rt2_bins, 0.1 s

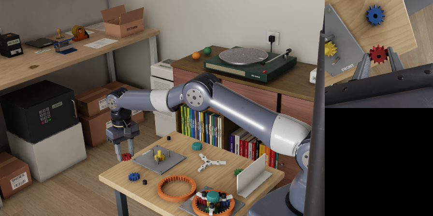R 669 296 860, 0 0 -100, -9 100 0, 39. Base. Camera -570 826 1670, 79 -44 -43, -52 -85 -7

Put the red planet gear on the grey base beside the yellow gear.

0 130 112 131 129 127 136 188 128 128 128
